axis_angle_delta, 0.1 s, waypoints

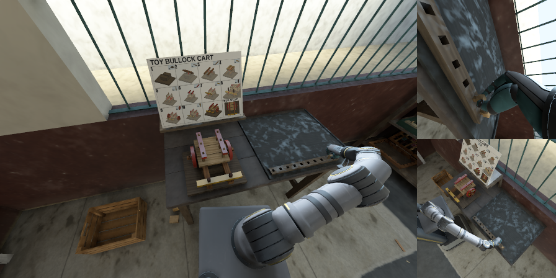R 420 -522 813, 10 -41 -91, 97 23 0, 2, tips 13 29 104, 13 50 105, 5 37 60. Base. Camera 17 155 1448, 65 -2 -76, -3 -100 0

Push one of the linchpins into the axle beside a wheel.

position: 0.0 0.0 2.6; gripper: 0.0; thumb: 0.1 1.3 -0.4; index: 0.2 -1.3 -0.4; middle: 0.0 0.0 -0.5
base: 0.0 0.1 0.0
